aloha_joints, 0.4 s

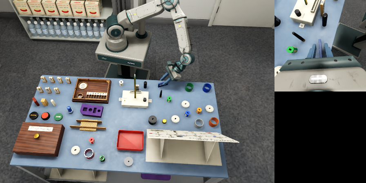R joints -112 61 -55 103 18 60 112, 272 378 53, 32 -53 -79, -85 -52 0, 28. Torso joints 469. Base. Camera 1119 402 1234, -52 -12 -84, -23 97 0
[-1.956, 1.064, -0.955, 1.791, 0.309, 1.049, 1.960, 0.26, 0.469, 0.000, 0.000, 0.000]

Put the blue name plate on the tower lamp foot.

[-1.942, 1.093, -0.931, 1.786, 0.327, 1.023, 1.967, 0.26, 0.469, 0.000, 0.000, 0.000]
